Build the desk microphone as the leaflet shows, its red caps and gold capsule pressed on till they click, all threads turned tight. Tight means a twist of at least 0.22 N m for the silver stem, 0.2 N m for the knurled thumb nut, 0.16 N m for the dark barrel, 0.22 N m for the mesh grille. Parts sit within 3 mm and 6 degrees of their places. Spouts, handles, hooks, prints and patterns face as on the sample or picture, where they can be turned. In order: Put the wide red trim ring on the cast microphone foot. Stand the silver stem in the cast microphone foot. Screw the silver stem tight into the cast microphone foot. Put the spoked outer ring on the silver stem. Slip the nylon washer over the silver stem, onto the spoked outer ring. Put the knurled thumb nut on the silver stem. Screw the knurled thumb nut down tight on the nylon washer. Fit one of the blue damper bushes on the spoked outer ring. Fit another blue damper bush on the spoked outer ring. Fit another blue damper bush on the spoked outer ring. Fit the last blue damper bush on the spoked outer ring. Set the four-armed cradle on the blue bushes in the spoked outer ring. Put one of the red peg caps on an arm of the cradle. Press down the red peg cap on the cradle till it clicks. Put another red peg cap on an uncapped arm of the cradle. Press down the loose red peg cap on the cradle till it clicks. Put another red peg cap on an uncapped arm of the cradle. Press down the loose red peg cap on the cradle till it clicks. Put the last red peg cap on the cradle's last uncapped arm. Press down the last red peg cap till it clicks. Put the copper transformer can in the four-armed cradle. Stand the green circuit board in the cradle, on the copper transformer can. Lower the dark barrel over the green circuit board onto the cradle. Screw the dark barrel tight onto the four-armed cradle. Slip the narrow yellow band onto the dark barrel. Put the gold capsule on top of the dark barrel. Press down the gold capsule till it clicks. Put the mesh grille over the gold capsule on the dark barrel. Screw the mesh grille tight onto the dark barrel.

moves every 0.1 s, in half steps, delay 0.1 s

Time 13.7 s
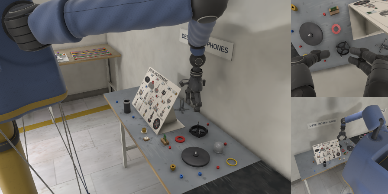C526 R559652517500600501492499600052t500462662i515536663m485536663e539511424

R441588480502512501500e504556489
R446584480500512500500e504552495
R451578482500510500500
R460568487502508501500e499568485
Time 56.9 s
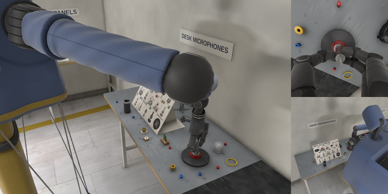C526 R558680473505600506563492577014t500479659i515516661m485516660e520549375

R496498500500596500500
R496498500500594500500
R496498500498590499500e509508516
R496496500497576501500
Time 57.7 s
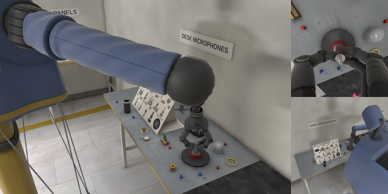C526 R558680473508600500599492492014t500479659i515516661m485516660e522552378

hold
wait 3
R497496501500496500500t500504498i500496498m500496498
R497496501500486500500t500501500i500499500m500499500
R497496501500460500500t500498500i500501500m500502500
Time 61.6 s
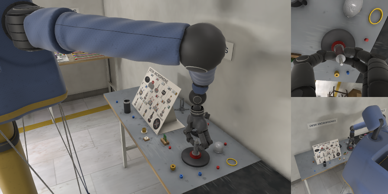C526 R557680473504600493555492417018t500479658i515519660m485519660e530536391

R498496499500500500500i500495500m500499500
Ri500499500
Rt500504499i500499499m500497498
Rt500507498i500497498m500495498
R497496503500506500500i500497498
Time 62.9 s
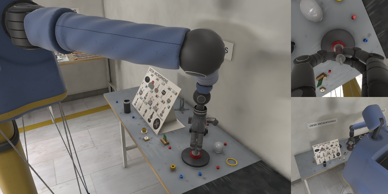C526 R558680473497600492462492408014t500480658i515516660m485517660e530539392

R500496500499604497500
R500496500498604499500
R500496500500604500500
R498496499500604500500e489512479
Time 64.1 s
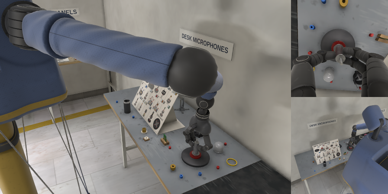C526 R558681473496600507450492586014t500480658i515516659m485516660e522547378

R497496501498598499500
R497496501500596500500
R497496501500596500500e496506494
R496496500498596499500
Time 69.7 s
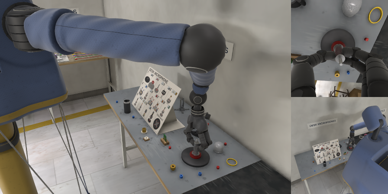C526 R558681473503600493551492414015t500478658i515515660m485516660e530536391

R499496502501588498500t500506498i500496498m500495498
R499498502498598499500t500507497i500495497m500494497e502518507
R499498502498602499500t500507496i500494497m500493497
R499496502500604500500t500507496e500512500
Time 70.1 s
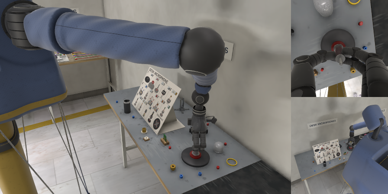C526 R558681473499600492489492401014t500479658i515515660m485517660e530538392

R500496500500604500500
R500496500500604500500
R500496500498602499500
R500496500499602497500e492514486
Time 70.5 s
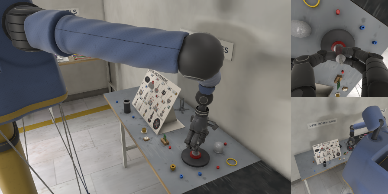C526 R558681473493600495424492435014t500480658i515515660m485517660e529541390

R499496502499604497500
R499498502501604498500
R500498500500604500500
R500496500500602500500e489510479
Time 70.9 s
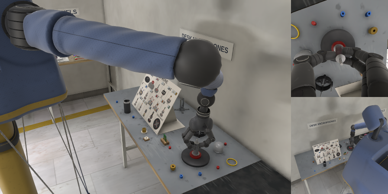C526 R558681473492600500400492505014t500480658i515515660m485517660e527544386

R499498502498600499500
R499496502499600497500
R499496502499600497500
R497498501501598498500e486510480
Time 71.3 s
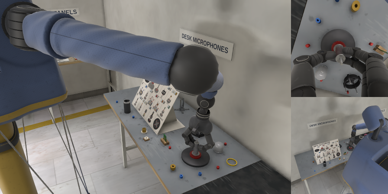C526 R558681473494600505429492570014t500480658i515515660m485517660e524546380

R497496501500598500500
R500496500500600500500
R497496501498600499500
R497498501498598499500e496508494
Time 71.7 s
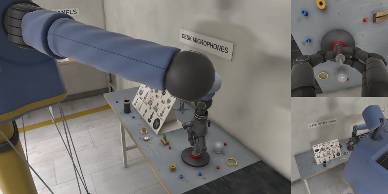C526 R558681473499600508493492599014t500479658i515515660m485516660e521548376

R497498501498594499500
R497496501500594500500
R497496501500596500500e500510504
R497496501498596499500
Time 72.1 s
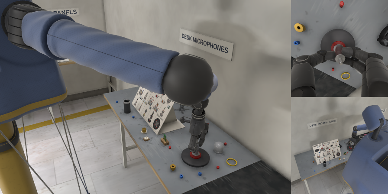C526 R558681473505600507558492581014t500479658i515515660m485516660e520550375

R497496501498594499500t500507497m500493496
R497496501500594500500e506510513
R497498501500592500500
R497498501499584502500
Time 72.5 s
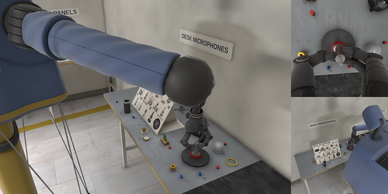C526 R558681473508600502596492525014t500479658i515515660m485516660e521551376

R497496501499556502500
R497496501500524500500
hold
hold
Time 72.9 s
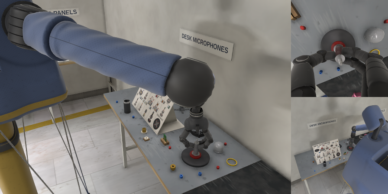C526 R558681473508600500599492492014t500479658i515515660m485516660e522553378

R497496501500496500500t500506498i500496498
R498496499500488500500t500502499i500498499m500497499
R498496499500460500500t500499500i500501500m500501500
R498498499500432500500t500498500i500502500m500502500e496492492
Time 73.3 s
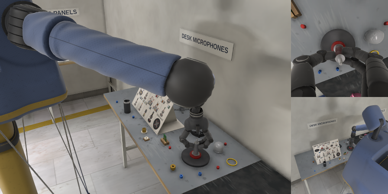C526 R558681473508600500600492499015t500478658i515515660m485516660e522553378

R498498499500416500500t500497500i500503500m500504500
R498496499500410500500t500496500i500504500m500505500
R496496499500406500500e495490490
R498496499502406501500t500499500i500505500m500503500
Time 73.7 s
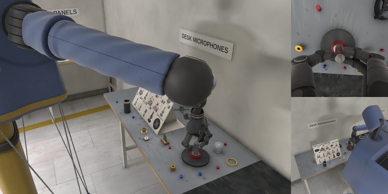C526 R558681473507600504582492557022t500474659i515518660m485520660e521551376

R498496499502406501500t500502500
R498496499500406500500e502492501
R497496501500406500500i500501500
R499496502500406500500
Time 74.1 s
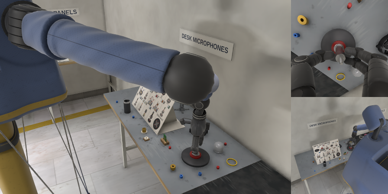C526 R558681473502600507527492596024t500476658i515522660m485522660e520549375

R500498500500404500500e508492512
R500498500502402501500
R499496502502402501500
R497496501500402500500
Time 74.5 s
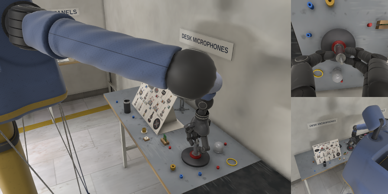C526 R558681473496600507459492591024t500476658i515523660m485522660e522547377

R499496502500402500500e517488528
R497496501500400500500
R499496502500398500500
R497496501500398500500
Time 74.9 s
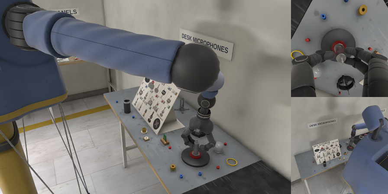C526 R558681473492600503409492541024t500476658i515523660m485522660e525545382

R497496501500398500500e514490526
R495498502501398498500
R497496503501398498500
R496498500500396500500e514490526
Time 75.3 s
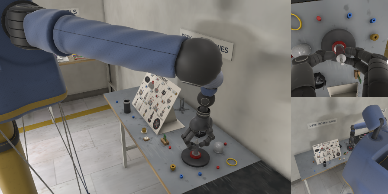C526 R558681473493600498405492468024t500476658i515523660m485522660e527543387

R497496503500394500500
R497496503500394500500e511482521
R496496500500394500500
R497496501500394500500
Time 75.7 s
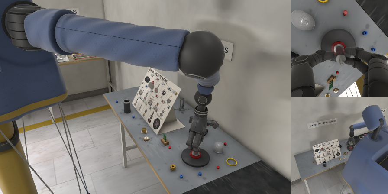C526 R558681473496600493454492411024t500476658i515523660m485522660e530540391

R496496500500396500500
R496496500500400500500e502486505
R496496500500408500500t500503499i500498499m500498499
R496498500502422501500t500504500i500496500m500496500
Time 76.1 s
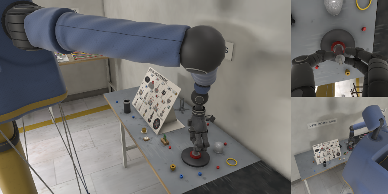C526 R558681473502600492526492404024t500476658i515523660m485522660e531537392

R496498499502454501500t500505500i500495500m500495500
R498496499501484498500t500499500i500495500
Rt500498500i500495500m500495500
Ri500495500m500501500
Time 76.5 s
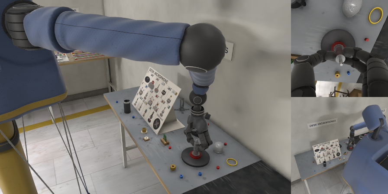C526 R558681473504600493553492415017t500478659i515517660m485518660e530536392

Ri500495500m500501500
Ri500499500
Rt500504499i500499499m500496499
Rt500506498i500497498m500495498
Rm500495498
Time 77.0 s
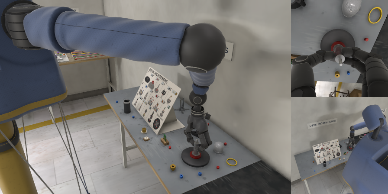C526 R558681473504600493552492415017t500477659i515514660m485518660e530536391

R497496501500508500500t500505498i500496498
R497496501500536500500t500505497m500495498
R497496501500566500500t500506497i500495497m500494498e504506508
R497496501500588500500
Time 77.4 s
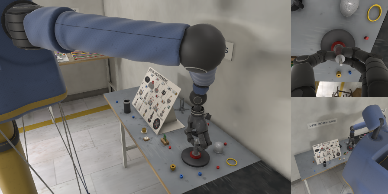C526 R558681473503600493543492410014t500479658i515514660m485517660e530536392

R497496501498598499500t500507497i500494497m500493498
R499496502498604499500t500508497i500493497m500493497
R499496502500606500500t500508496m500492496
R499496502500606500500i500492496e495518492
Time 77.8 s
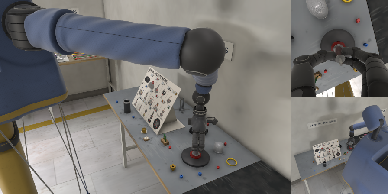C526 R558681473498600492476492403014t500479658i515514660m485517660e530539392

R500498500500606500500m500492496
R499498502499608497500e491514484
R499496502499608497500
R499496502501606498500
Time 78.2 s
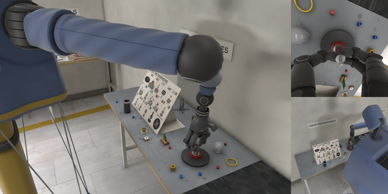C526 R558681473493600496415492448013t500480658i515515660m485517660e529542389

R499496502500604500500e488512476
R500496500500602500500
R499496502499602497500
R499496502499602497500
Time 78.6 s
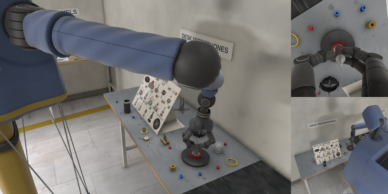C526 R558681472492600502402491520014t500480658i515515660m485517660e526545384

R499496502500602500500e487508478
R499496502500600500500
R499498502499598497500
R500500500499598497500
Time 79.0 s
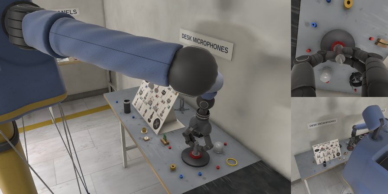C526 R557681473495600506442492581013t500480658i515514660m485517660e523547379

R500500500498598499500e492510488
R500502500500594500500
R500504500500584500500
R500504500498556499500
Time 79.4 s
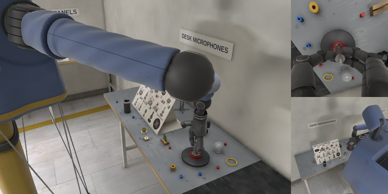C526 R557681473500600508507492599014t500479658i515514660m485516660e521549376

R501504498498524499500
hold
hold
R501504498500512500500t500510496i500491496m500491497
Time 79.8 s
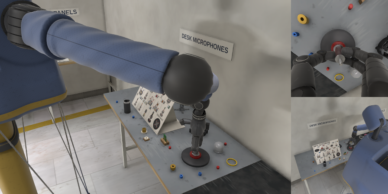C526 R557681473502600508532492594014t500479658i515514659m485516660e520550375

R501504498500526500500t500516492i500486493m500486494e501502503
R501506498498532499500t500519490i500484491m500484492
R501506498498534499500
R501506498498534499500
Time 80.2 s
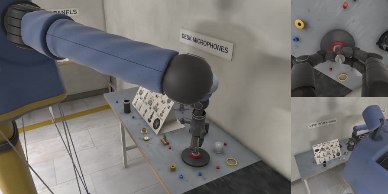C526 R557681473503600508546492588013t500479658i515514660m485516660e520550375

R501508498498534499500
R501508498500534500500
R499508497500534500500
R499508497498532499500
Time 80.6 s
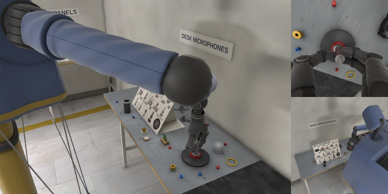C526 R558681473505600506567492574013t500479658i515514659m485516660e520551375

R499508497497532501500e505502508
R499508497499534502500
R499508497500534500500
R499506497498534499500
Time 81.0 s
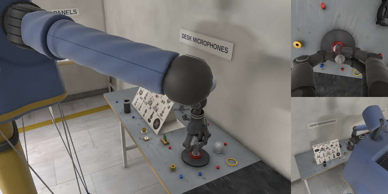C526 R558681473506600505582492556013t500479658i515514659m485516660e521551376

R499506497497532501500
R499508497499526502500
R499506497500518500500
R497496501500500500500
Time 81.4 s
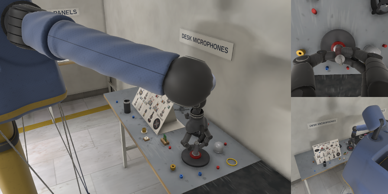C526 R558681473507600503592492539013t500479658i515514659m485516660e521552376

hold
hold
hold
hold
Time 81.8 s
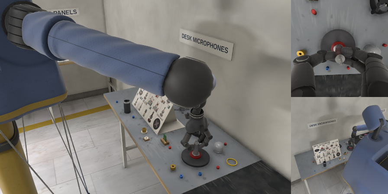C526 R558681473507600504592492538013t500479658i515514660m485516660e521552376

Rt500517491i500485492m500485492
Rt500508496i500493497m500493497
Rt500499500i500501500m500501500
Rt500498500i500502500m500502500
Rt500497500i500503500m500503500
Rt500496500i500504500m500504500
R498498499t500496500i500507500m500505500
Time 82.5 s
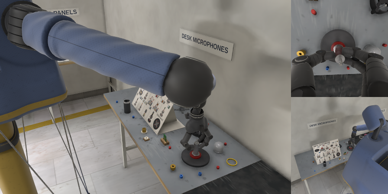C526 R558681473507600504592492538018t500476658i515516660m485519660e521552376

Rt500498500
Rt500501500m500502500
Rt500502500
Rt500501500i500502500m500501500
R497488501500498500500t500492501i500510500m500510500
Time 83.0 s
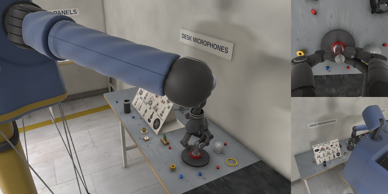C526 R558681473507600503592492538025t500475658i515522660m485523660e521552376

R499474504t500486505i500518509m500518509
R500460511500496500500t500482514i500519516m500519516
R503454520497494501500t500474516i500524515m500524515
R505458534497494501500t500476511i500517507m500517507
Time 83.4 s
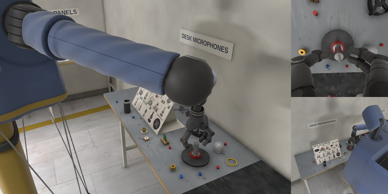C526 R558677474507600504592492539054t500462665i515539669m485539669e521551376

R510466547499494502500t500484505i500516503m500516503
R513476552499494502500
R513486556497494501500
R511490555497494501500t500499499e528502557
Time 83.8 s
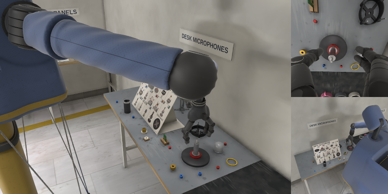C526 R560670482505600503590494543099t500438677i515559678m485560678e525550383

R513490556497492501500t500499500e526502557
R513488556499492502500e523504553
R513490556499494502500e522506555
R513490556500494500500e520506554
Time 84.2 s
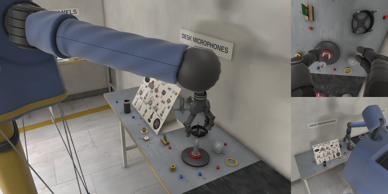C526 R564669494504600502588496548102t500437677i515561678m485561678e530550394

R513490556498494499500e520504556
R513490556498494499500e520502561
R513490556498494499500e520492561
R513490556499494502500e519482558
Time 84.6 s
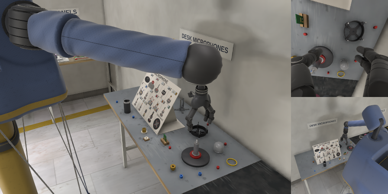C526 R567667506503600501586497552102t500437677i515561678m485561678e534550406

R513488556499494502500e519484565
R514492554498494499500e514492559
R511498555498494499500e512502560
R510514548499492502500e509514557
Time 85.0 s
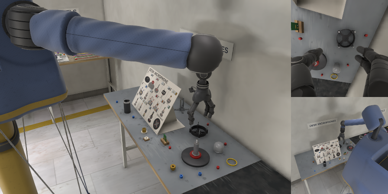C526 R571666518502600501583498556102t500437677i515561678m485561678e538547419

R509530540499492502500e506522553
R504538523e502522535
R500534513501498498500
R497524503501498498500
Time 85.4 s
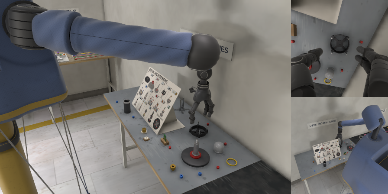C526 R573672526500600500580500559102t500437677i515561678m485561678e540550430

R496514500
R497508501
R497504501
hold
